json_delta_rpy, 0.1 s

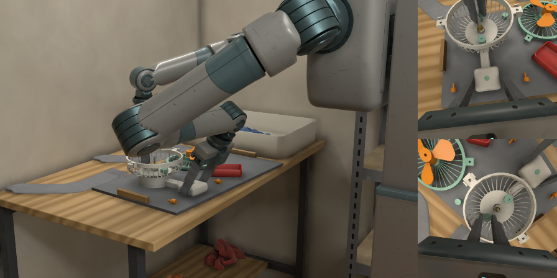R 688 44 74, 1 0 -100, -58 81 -1, 24. L 493 56 32, 50 -2 -87, -5 -100 0, 72. Base. Camera -400 1298 569, 54 -80 -25, -83 -56 0

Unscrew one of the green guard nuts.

{"right": {"grip": 0.11}, "left": {"grip": 0.48}}
